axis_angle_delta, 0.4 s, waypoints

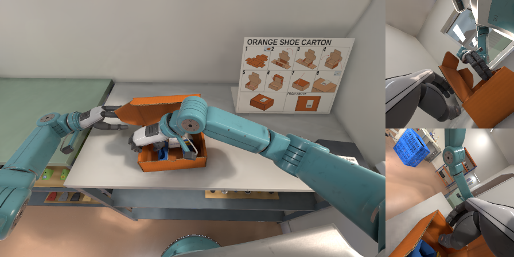R 436 83 888, 22 19 -96, 6 98 21, 32, tips 15 24 125, 21 71 125, 4 70 126. L 544 154 905, 5 -83 -56, 0 56 -83, 31, tips 15 -24 124, 21 -70 125, 4 -70 125. Base. Head -10 52. Camera 151 -14 1331, 61 -11 -79, -17 -99 0

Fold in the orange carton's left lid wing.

right position: 0.0 -0.3 -1.5; rotation: -0.98 0.17 -0.08 2.2; gripper: 3.1; thumb: 0.0 0.0 0.0; index: 0.1 -0.2 0.1
left position: -3.6 -3.1 0.4; rotation: 0.77 -0.50 0.40 10.4; gripper: 3.1; thumb: 0.0 0.0 0.0; index: 0.0 0.0 0.0; middle: 0.0 0.0 0.0
base: 0.0 0.0 0.0
head: 0.1 0.0
